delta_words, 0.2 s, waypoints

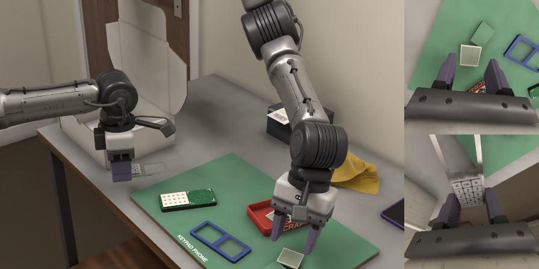R -168 619 930, -2 100 -1, 22 0 -98, 43. L 158 618 714, -16 97 -16, -88 -7 48, 49. Base. Camera 680, 0 50 87, 100 0 0

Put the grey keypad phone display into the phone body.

R right 0 close 10 L right 1 near 3 ccw 3 B500500500
